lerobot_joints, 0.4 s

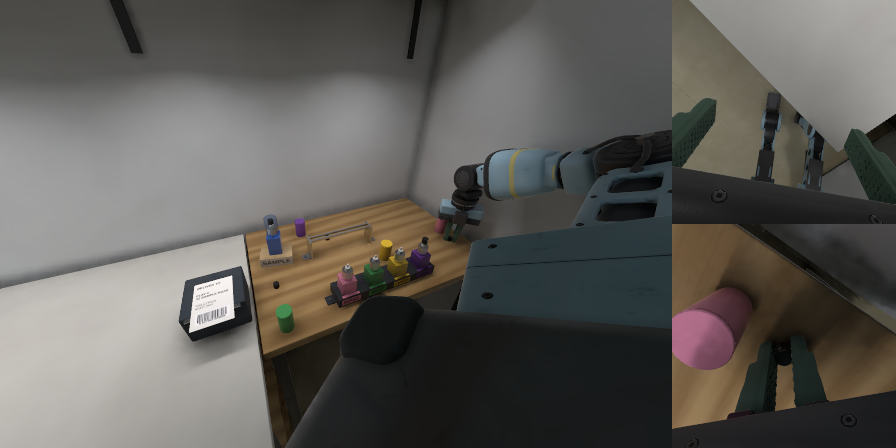R joints 88 116 -88 82 110 -65 41, 182 -762 12, 1 0 -100, -98 -19 -1, 14. L joints 151 34 -90 105 118 -99 73, 442 134 272, 0 0 -100, 0 -100 0, 110. Torso joints 342. Head -57 34. Camera 183 -74 461, 45 -69 -57, -84 -54 0
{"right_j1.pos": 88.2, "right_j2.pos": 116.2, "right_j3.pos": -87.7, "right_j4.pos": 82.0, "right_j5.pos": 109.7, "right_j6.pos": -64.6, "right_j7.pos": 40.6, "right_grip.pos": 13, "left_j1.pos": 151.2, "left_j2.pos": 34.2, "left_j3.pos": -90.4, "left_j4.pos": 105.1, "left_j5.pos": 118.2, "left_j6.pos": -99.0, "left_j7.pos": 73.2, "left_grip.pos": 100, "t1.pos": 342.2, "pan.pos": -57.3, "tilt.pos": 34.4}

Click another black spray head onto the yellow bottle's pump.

{"right_j1.pos": 88.8, "right_j2.pos": 117.8, "right_j3.pos": -83.1, "right_j4.pos": 85.6, "right_j5.pos": 107.6, "right_j6.pos": -68.8, "right_j7.pos": 41.8, "right_grip.pos": 0, "left_j1.pos": 151.3, "left_j2.pos": 34.2, "left_j3.pos": -90.4, "left_j4.pos": 105.0, "left_j5.pos": 118.2, "left_j6.pos": -99.0, "left_j7.pos": 73.1, "left_grip.pos": 100, "t1.pos": 341.6, "pan.pos": -57.2, "tilt.pos": 34.5}
